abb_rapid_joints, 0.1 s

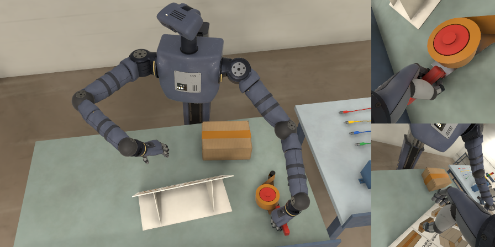R joints 92 37 -95 94 130 -82 -86, 443 -101 1019, -1 1 -100, -74 67 2, 65, tips 15 7 125, 21 87 125, 4 87 125, -12 87 122, -28 88 109. L joints 52 47 -54 42 84 -75 -93, 554 496 785, -4 36 -93, -19 91 36, 0, tips 38 -46 114, 21 -50 111, 5 -51 107, -11 -53 108, -27 -54 106. Torso joints 721. Base. Camera 1204 225 2273, -60 -14 -79, -17 98 -4
T_ROB_R: MoveAbsJ [92.2,37.1,-94.8,93.6,129.6,-82.1,-85.7], vmax, fine, tool0;
T_ROB_R: g_MoveTo 64.9;
T_ROB_R: Set_thumb [14.6,7.1,124.6];
T_ROB_R: Set_index [20.9,86.8,125.3];
T_ROB_R: Set_middle [4.2,87.2,125.3];
T_ROB_R: Set_ring [-12.3,86.9,121.6];
T_ROB_R: Set_little [-27.6,87.7,109.1];
T_ROB_L: MoveAbsJ [52.3,46.7,-53.7,42.3,84.2,-74.8,-93.2], vmax, fine, tool0;
T_ROB_L: g_MoveTo 0.0;
T_ROB_L: Set_thumb [38.3,-45.7,113.6];
T_ROB_L: Set_index [21.2,-50.4,110.6];
T_ROB_L: Set_middle [5.0,-51.4,106.8];
T_ROB_L: Set_ring [-11.3,-53.0,107.9];
T_ROB_L: Set_little [-27.0,-53.7,105.7];
Set_torso [721.3];
Set_base [0.0,0.0,0.0];

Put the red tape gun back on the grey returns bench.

T_ROB_R: MoveAbsJ [92.0,36.3,-94.8,92.3,129.7,-82.4,-86.0], vmax, fine, tool0;
T_ROB_R: g_MoveTo 64.5;
T_ROB_R: Set_thumb [14.8,7.3,124.3];
T_ROB_R: Set_index [20.9,87.0,125.2];
T_ROB_R: Set_ring [-12.3,86.6,121.6];
T_ROB_R: Set_little [-27.7,87.9,109.4];
T_ROB_L: MoveAbsJ [53.0,45.2,-53.8,38.7,84.2,-75.0,-95.2], vmax, fine, tool0;
T_ROB_L: g_MoveTo 71.4;
T_ROB_L: Set_thumb [14.3,0.3,124.0];
T_ROB_L: Set_index [21.2,-81.9,124.7];
T_ROB_L: Set_middle [4.0,-93.1,124.9];
T_ROB_L: Set_ring [-12.2,-80.8,121.2];
T_ROB_L: Set_little [-27.9,-97.4,106.1];
